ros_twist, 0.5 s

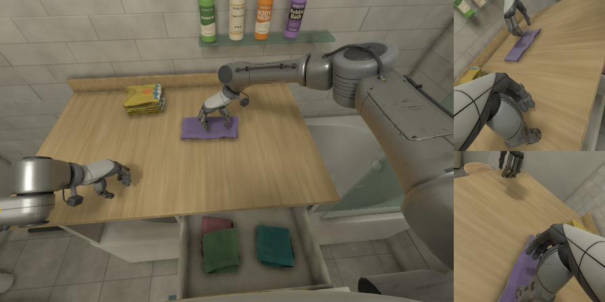R 708 -11 938, 0 -5 -100, 3 100 -5, 60, tips 12 12 134, 25 89 135, 6 88 136, -11 90 131. L 464 317 923, -4 3 -100, -82 57 5, 39, tips 14 -23 135, 25 -79 135, 7 -79 135, -12 -79 131. Base. Head -5 52. Camera 131 -4 1513, 61 -5 -79, -8 -100 0

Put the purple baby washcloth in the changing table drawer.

right_twist: {linear: {x: 0.001, y: 0.001, z: -0.001}, angular: {x: 0.00, y: 0.00, z: 0.00}}
right_gripper: {position: 0.060}
right_thumb: {thumb_x: 0.000, thumb_y: 0.000, thumb_z: 0.000}
right_index: {index_x: 0.000, index_y: 0.000, index_z: 0.000}
right_middle: {middle_x: 0.000, middle_y: 0.000, middle_z: 0.000}
right_ring: {ring_x: 0.000, ring_y: 0.000, ring_z: 0.000}
left_twist: {linear: {x: 0.001, y: 0.001, z: -0.001}, angular: {x: 0.00, y: 0.00, z: 0.00}}
left_gripper: {position: 0.039}
left_thumb: {thumb_x: 0.000, thumb_y: 0.000, thumb_z: 0.000}
left_index: {index_x: 0.000, index_y: 0.000, index_z: 0.000}
left_middle: {middle_x: 0.000, middle_y: 0.000, middle_z: 0.000}
left_ring: {ring_x: 0.000, ring_y: 0.000, ring_z: 0.000}
cmd_vel: {linear: {x: 0.121, y: 0.057}, angular: {z: 0.000}}
head: {pan: 0.00, tilt: 0.00}
